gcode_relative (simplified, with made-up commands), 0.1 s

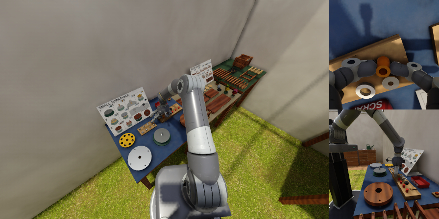R 668 106 843, 0 0 -100, -16 99 0, 17, tips 0 -23 157, 30 119 162, 0 18 159, -30 119 162. Base. Camera 18 150 1703, 66 -6 -75, -9 -100 0

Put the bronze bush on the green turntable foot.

G91 G1 X-1.5 Y0.2 Z6.6 A0.0 B0.0 C0.3 S2.4
M100 (index) 0.0 -2.6 2.1
M100 (middle) 0.0 -1.0 0.1
M100 (ring) 0.0 -2.6 2.1
